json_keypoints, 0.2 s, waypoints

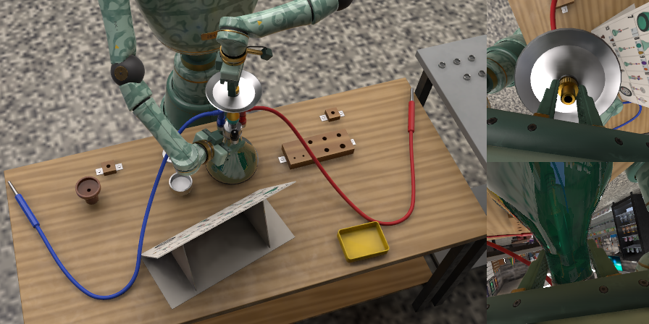R 389 -7 141, -42 81 -41, -89 -46 1, 57. L 390 -10 380, 0 1 -100, 87 -50 0, 27. Base. Camera 1442 -379 1719, -51 20 -84, 32 95 3
{"right": {"points": [439.3, -104.2, 190.5, 423.1, 10.6, 141.1, 354.4, -24.9, 141.6]}, "left": {"points": [389.7, -11.6, 500.3, 410.4, -22.2, 380.2, 369.6, 1.5, 380.3]}, "base": [0.0, 0.0, 0.000]}

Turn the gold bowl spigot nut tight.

{"right": {"points": [438.7, -104.1, 190.8, 420.0, 9.5, 141.6, 356.6, -23.2, 142.0]}, "left": {"points": [389.6, -11.7, 499.8, 400.4, -27.7, 379.6, 378.9, 7.6, 380.1]}, "base": [-0.1, 0.0, 0.000]}
